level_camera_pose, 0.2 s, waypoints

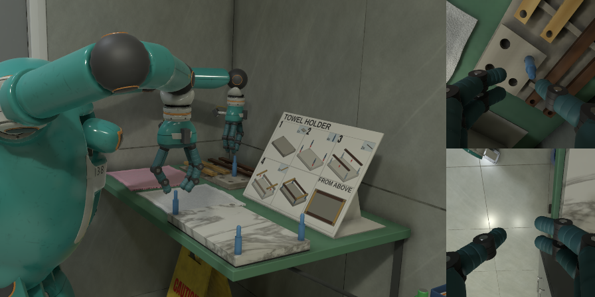R -92 330 1158, 1 100 0, 84 -1 54, 29, tips 0 -24 145, 12 23 146, -12 23 146. L 47 382 1835, -1 100 -1, 43 2 90, 30, tips 0 24 146, 12 -23 146, -12 -23 147. Base. Camera 507, 1 21 98, 100 -3 0
R477582540501600500584499554029t500500500i500500500m500500500 L512596709499600499543502590030t500500500i500500500m500500500 B500500500

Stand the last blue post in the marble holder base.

R477582539500600500584499554030 L513596713499600500543501590030
